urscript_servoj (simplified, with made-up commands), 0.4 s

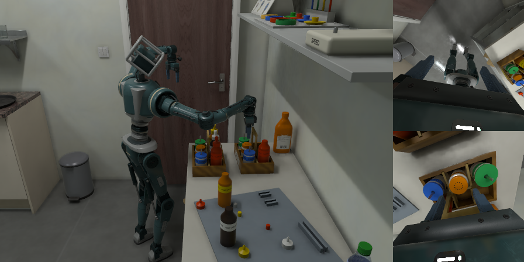R joints 58 77 -45 77 80 -102 -144, 421 -566 198, 0 -1 -100, 63 77 0, 66. L joints 135 36 -96 108 131 -98 74, 334 114 415, 0 0 -100, 0 -100 0, 110. Torso joints 497. Base. Camera -856 -1738 982, 55 73 -41, 80 -61 -1
right: servoj([1.0060, 1.3427, -0.7776, 1.3495, 1.3903, -1.7752, -2.5155])
right: rq_move(102)
left: servoj([2.3597, 0.6214, -1.6696, 1.8883, 2.2938, -1.7149, 1.2887])
left: rq_move(0)
set_torso([0.497])
set_base([0.000, 0.000, 0.0000])

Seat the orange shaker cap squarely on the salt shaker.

right: servoj([0.9134, 1.3504, -0.8007, 1.3540, 1.4060, -1.6580, -2.5133])
